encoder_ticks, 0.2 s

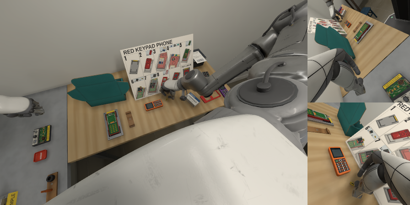R joints 58 85 -118 132 -19 -34 99, 410 -293 842, 0 0 -100, 89 46 0, 4, tips 17 36 122, 18 65 124, 7 47 80, -11 43 71. L joints 61 83 -71 119 99 -51 -62, 562 338 958, 29 19 -94, 16 96 24, 2, tips 17 -37 122, 19 -64 124, 7 -47 81, -11 -43 71. Torso joints 761. Base. Head -29 60. Camera 112 -32 1442, 43 -24 -87, -48 -87 0
2703,3020,711,3552,1835,1660,3178,4,17,36,122,18,65,124,7,47,80,-11,43,71,2738,2987,1241,3399,3180,1467,1348,2,17,-37,122,19,-64,124,7,-47,81,-11,-43,71,761,0,0,2048,1718,2732

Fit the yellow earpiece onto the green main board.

2674,3005,726,3529,1809,1663,3193,4,17,36,122,18,65,124,7,47,80,-11,43,72,2738,2987,1241,3398,3180,1467,1348,2,18,-38,122,19,-64,124,7,-47,81,-11,-43,71,761,0,0,2048,1718,2731
